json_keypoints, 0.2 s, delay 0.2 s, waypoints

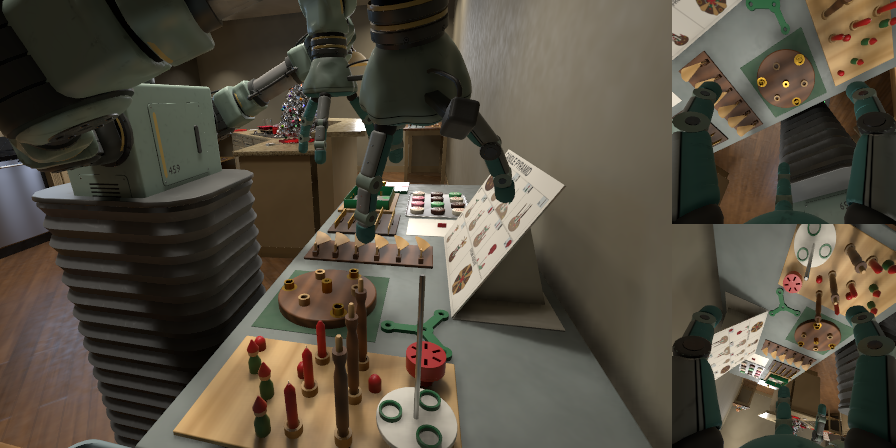R 609 -287 311, 8 39 -92, -99 14 -3, 142, tips 0 -82 147, 71 41 147, -71 41 147. L 451 -44 322, 0 0 -100, 0 -100 0, 142, tips 0 82 147, 71 -41 147, -71 -41 147. Base. Camera 614 -660 401, -24 91 -33, 97 24 -4
{"right": {"points": [599.2, -333.3, 421.2, 689.0, -298.2, 313.2, 528.6, -275.0, 308.9], "thumb": [0.0, -81.8, 146.7], "index": [70.7, 40.8, 146.7], "middle": [-70.7, 40.8, 146.7]}, "left": {"points": [450.9, -43.7, 441.6, 450.9, -124.7, 321.5, 450.4, 37.4, 321.6], "thumb": [0.0, 82.0, 146.6], "index": [71.1, -41.1, 146.5], "middle": [-71.1, -41.0, 146.5]}, "base": [0.0, 0.0, 0.000]}

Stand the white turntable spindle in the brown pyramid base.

{"right": {"points": [612.0, -331.0, 429.3, 695.7, -305.7, 313.9, 534.1, -316.0, 308.2]}, "left": {"points": [451.1, -44.7, 440.7, 451.1, -125.7, 320.7, 450.6, 36.4, 320.8]}, "base": [-0.1, -0.1, 0.000]}
